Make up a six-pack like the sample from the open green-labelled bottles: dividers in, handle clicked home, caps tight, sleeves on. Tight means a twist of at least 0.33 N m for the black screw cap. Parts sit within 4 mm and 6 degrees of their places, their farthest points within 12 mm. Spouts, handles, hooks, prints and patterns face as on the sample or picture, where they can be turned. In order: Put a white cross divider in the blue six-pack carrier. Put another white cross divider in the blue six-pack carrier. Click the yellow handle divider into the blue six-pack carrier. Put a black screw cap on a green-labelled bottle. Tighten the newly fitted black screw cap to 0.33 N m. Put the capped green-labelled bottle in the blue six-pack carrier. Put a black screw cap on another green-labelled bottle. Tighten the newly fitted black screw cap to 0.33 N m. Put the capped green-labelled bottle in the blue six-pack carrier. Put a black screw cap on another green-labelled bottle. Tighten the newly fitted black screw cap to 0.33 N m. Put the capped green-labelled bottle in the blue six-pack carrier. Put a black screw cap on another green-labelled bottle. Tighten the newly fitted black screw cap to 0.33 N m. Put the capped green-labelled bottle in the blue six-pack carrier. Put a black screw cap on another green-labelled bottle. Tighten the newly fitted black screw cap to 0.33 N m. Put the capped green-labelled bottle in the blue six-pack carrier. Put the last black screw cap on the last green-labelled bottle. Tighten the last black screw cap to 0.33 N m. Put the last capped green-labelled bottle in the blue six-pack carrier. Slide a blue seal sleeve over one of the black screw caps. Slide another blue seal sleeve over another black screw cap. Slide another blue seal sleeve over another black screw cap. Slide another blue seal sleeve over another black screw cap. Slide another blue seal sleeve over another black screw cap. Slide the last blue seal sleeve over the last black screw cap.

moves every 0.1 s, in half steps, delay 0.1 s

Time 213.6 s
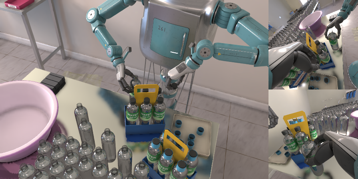C545 R505716467575558467459500409052t515514624i521581625m504581625e447674569 L547685445505599516591489540020t515471624i521437625m504435625e638633427

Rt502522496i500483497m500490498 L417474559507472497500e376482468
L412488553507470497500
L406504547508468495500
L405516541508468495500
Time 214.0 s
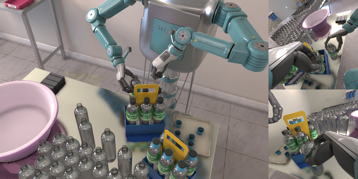C545 R505716467575558467459500409051t516514624i522580625m504580625e447674569 L529682456504597522580484558020t515471624i521437625m504435625e611632422

R500500500 L404524536507468497500
L405528534505468496500e380512525
L415528529504472498500
L430526524504478498500
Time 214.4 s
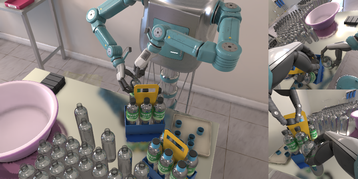C545 R505716467575558467459500409051t516513624i522580625m504580625e447674569 L509687463502596526565479573020t515471624i521437625m504435625e585635427

L460526515503486499500
L484524506
L497514501
L500506500
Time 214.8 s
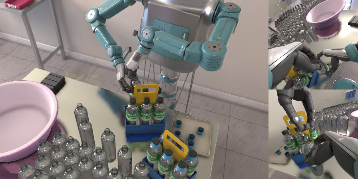C545 R505716467575558467459500409051t516513624i522579625m504580625e447674569 L503692465500596528560477577020t515471624i521437625m504435625e579638430

hold
hold
hold
hold
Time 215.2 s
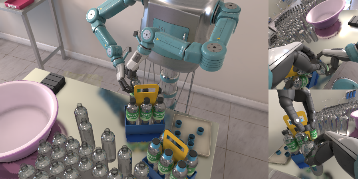C545 R505716467575558467459500409051t516513624i522579625m504580625e447674569 L503692465500596528560478577020t515471624i521437625m504435625e579638430

hold
L503500499
L507504500500498500500
L509506501
